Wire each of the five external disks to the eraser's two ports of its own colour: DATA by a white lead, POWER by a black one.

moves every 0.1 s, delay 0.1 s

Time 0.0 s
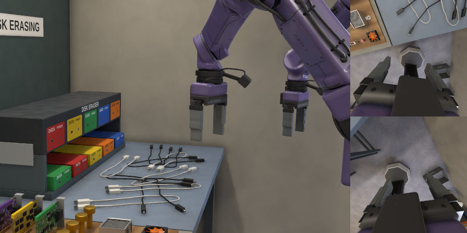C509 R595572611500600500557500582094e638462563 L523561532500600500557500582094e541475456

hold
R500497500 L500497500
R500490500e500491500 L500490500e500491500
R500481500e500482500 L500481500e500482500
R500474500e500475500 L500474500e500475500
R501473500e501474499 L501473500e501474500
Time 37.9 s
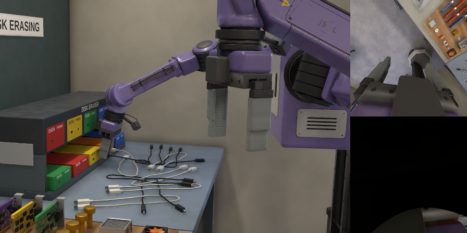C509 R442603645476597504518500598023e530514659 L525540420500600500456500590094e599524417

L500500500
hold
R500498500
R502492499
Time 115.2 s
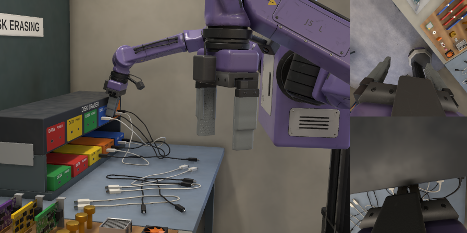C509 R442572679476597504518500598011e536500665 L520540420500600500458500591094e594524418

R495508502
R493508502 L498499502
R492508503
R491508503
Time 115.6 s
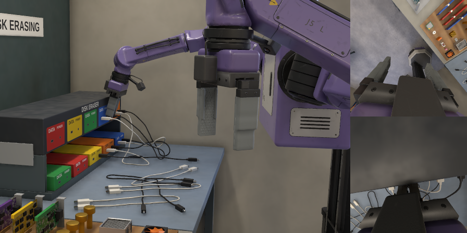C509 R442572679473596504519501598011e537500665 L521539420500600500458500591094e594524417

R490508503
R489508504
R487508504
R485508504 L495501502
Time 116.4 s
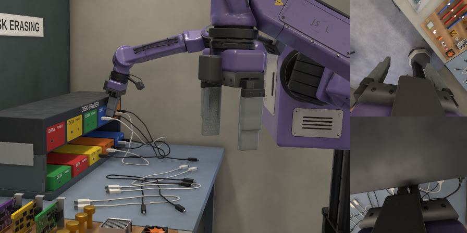C509 R442572679476597504518501598011e534501663 L522539420499600500458499591094e594524418

R478508505
R491508503500500501500 B500500500
R491508503500500499500
hold
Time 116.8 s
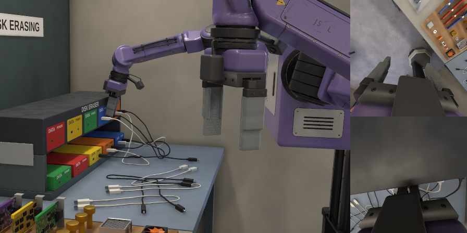C509 R442572679476597504518500598011e533501663 L522539420499600500458499591094e594524418

hold
hold
hold
R492508502500500500512
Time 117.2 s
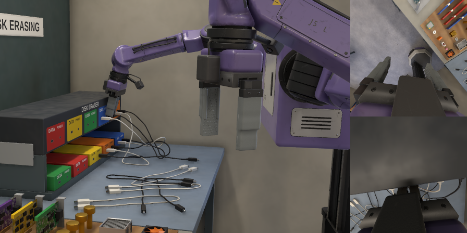C509 R442572679477597504518500598011e534500663 L521539420500600500458499591094e594524418

R494508502
hold
hold
R495508506 L496499504
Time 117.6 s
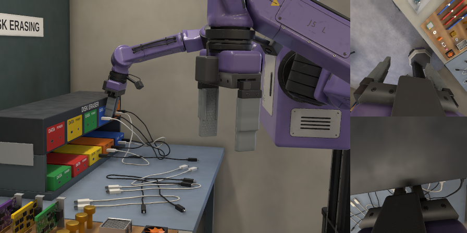C509 R442572678477597504518500598022e534500663 L521540420500600500458499591094e594524418

hold
hold
hold
R495507505
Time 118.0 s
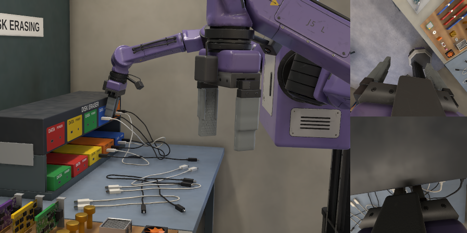C509 R442572678477597504518500598022e534500664 L521540420500600500458500591094e594524418

hold
hold
R497500504 L497500502
R499492503500499500500
R506483501500492500500
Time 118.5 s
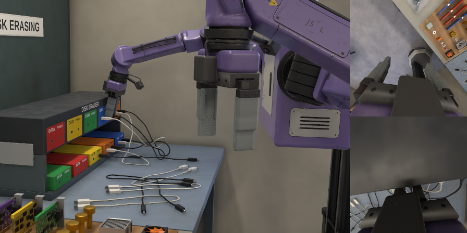C509 R442573678478597504518501598022e535500664 L520540420500600500458500591094e594524418

R513476498500483501500
R521483492500470502500
R526497489500461502505
R526508488500456501500e524515520
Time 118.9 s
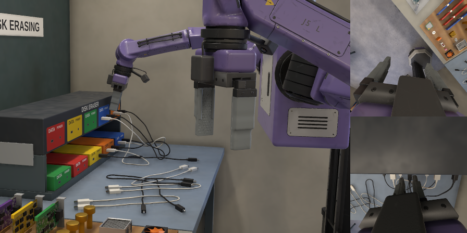C509 R447567677477597498494501600023e540497667 L520540420500600500458500591094e594524418

R525513489500454500500
R524514489500453500500
R526514488500453500500
R527512487499453500500
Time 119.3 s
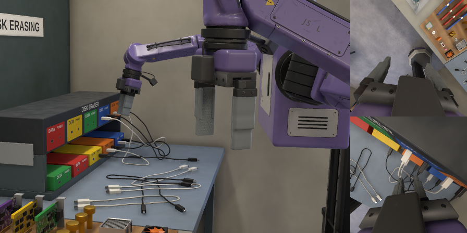C509 R456571673481597485441500580028e549502673 L520540421500600500458500591094e594524418

R527512487499453500500
R526512488499453500500
R525513489499453500500
R525512488499453500500
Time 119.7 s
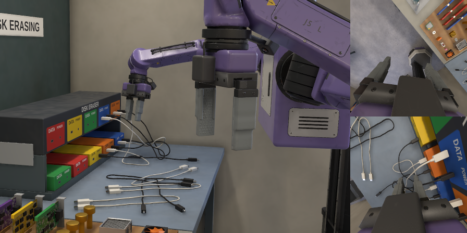C509 R466575668492597477406500534028e552506676 L520540421500600500458500591094e594524418

R526513488500453500500e503509503
R526512487500453500500
R526512488499453500500
R526512488499453500500
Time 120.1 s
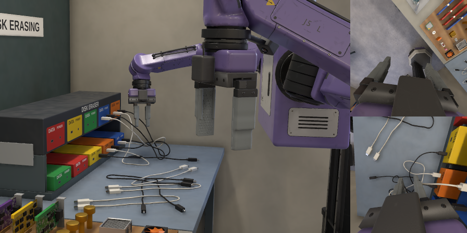C509 R475580663506597476403500476028e553509677 L520540421500600500458500591094e594524418

R526513488499453500500
R526513488500453500500
R526512488500453499500
R526512488500454499500
